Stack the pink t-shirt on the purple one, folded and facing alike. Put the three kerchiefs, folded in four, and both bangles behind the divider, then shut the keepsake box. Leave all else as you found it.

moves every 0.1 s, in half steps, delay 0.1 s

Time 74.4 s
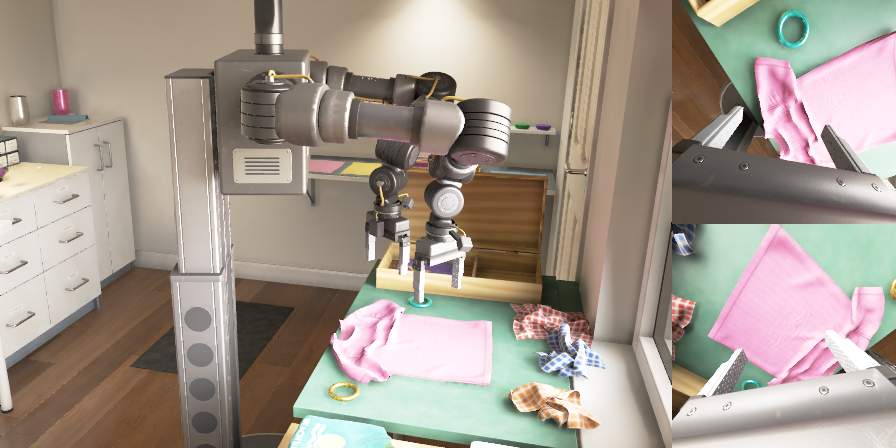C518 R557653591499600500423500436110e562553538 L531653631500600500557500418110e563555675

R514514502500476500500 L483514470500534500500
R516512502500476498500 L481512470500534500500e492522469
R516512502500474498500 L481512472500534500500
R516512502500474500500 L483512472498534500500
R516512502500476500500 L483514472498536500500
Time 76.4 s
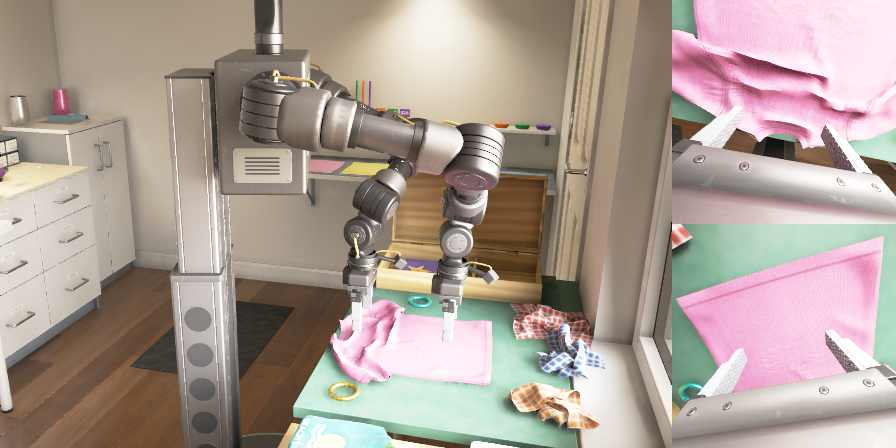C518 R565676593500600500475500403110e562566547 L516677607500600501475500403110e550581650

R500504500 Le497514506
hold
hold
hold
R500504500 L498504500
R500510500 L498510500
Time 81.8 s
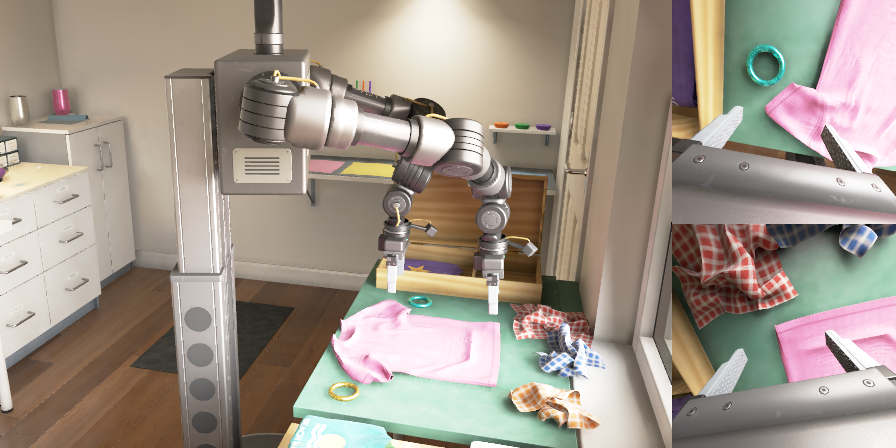C518 R595670617508600498475500403110e560568576 L539670647500600500474500403110e559575698

R500506500 L500504500
R500512502500500502500 L500512502500500500495
R500518502498500502495 L500518502500500500495
R500522504498500502500 L500522504
R500522504498502502495 L500524504500500500495
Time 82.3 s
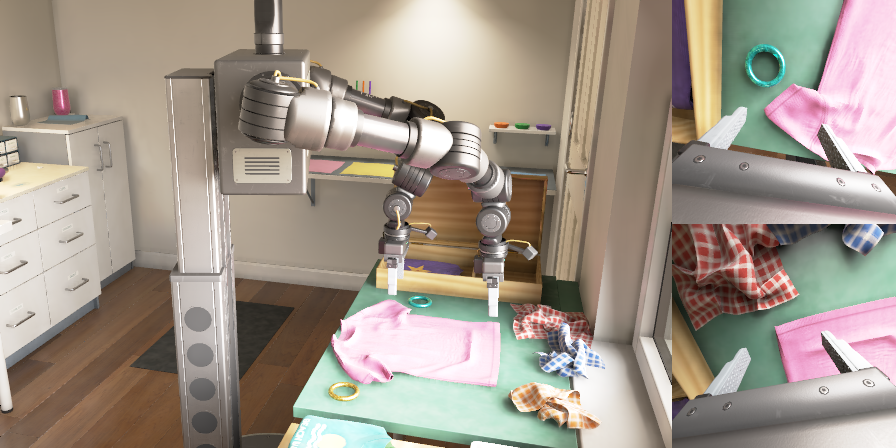C518 R596674617507600497475499403100e559571579 L539673647500600500474500403100e558577699

R502522502498502504500 L502524502
R500524500498500504495 L502522502500500500495
R500524502 L502522502
R500524502500500502495 L502524502500500500495
R502522502 L500524500
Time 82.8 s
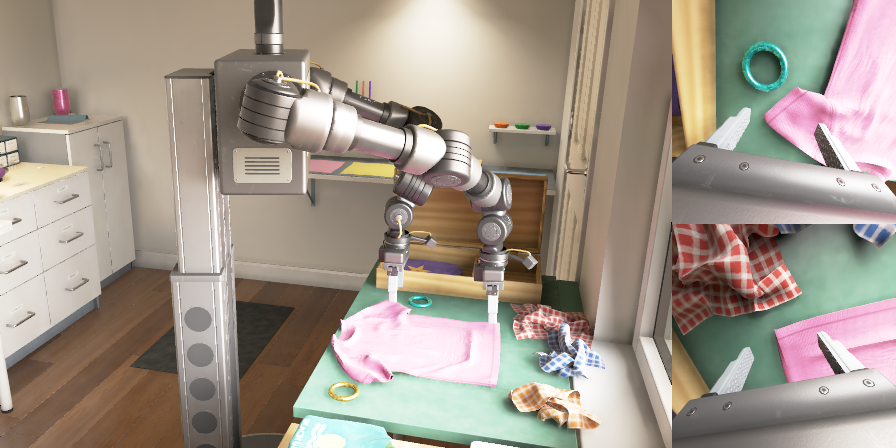C518 R596679618505600496474497403085e556575584 L540679648500600500474500403085e557580699

R502522502500500500495 L500522500500500500495
R500522500 L498522500
R500524500500500500495 L500522500500500500495
R498524500 L500522500
R500522500498500500495 L500522500500500500495
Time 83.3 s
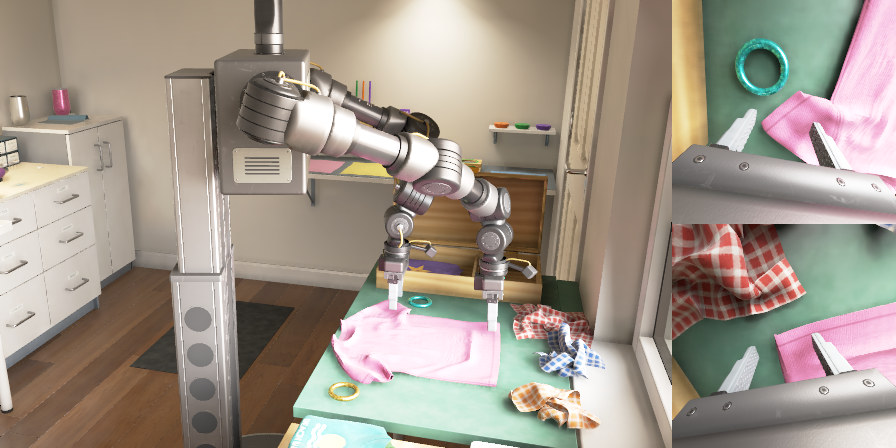C518 R596685618504600496474497403075e552581589 L540685648500600500474500403075e555585699

R500514500 L500516500
R500508500500500498495 L500508500500500500495
hold
R500504500500500500495 L500504502502500500495
hold
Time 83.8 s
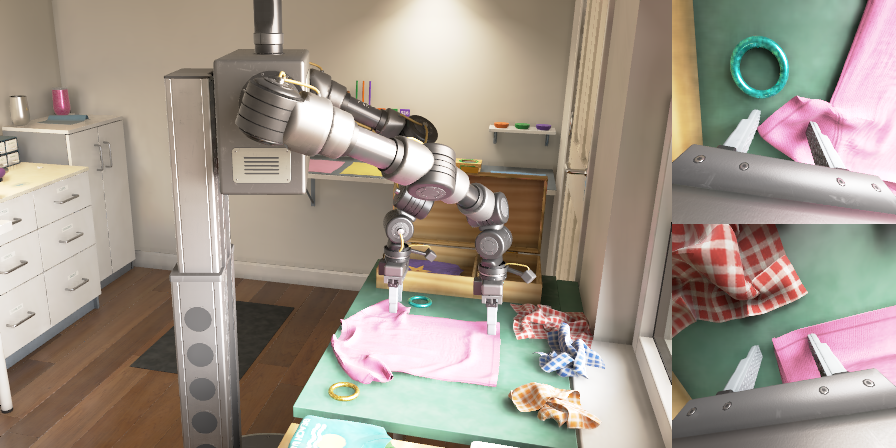C518 R596687618505600496474497403060e550584591 L540687648500600499474499403060e554587699

R500504500500500500495 L500504502500498500495
hold
R500504498500500500495 L502504502502500500495
hold
R500504498500500500497 L502504502502500498497
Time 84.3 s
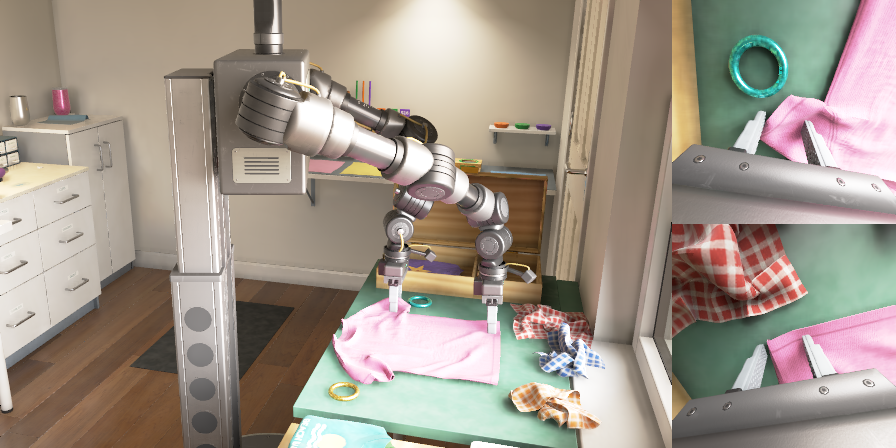C518 R596687618505600495474497403051e550584591 L539687648500600499474499403051e554587700

R498504498
R498504498500500500497 L500504500502500500497
R498504496 L500504498
R498504496500500500497 L500504498502500500497
R499504494 L498504496
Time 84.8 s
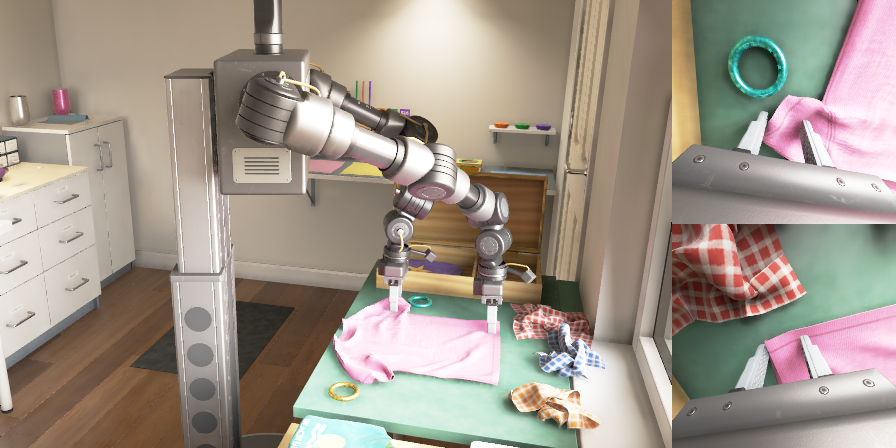C518 R596687617505600495474496403043e550584591 L539687647500600499474499403043e554587699

R498504496500500500497 L498504498502500500497
R499504494 L498504496
R500504496502500500497 L500504498500500500497
R499504494 L498504496
R500504496500500500497 L498504498502500500497
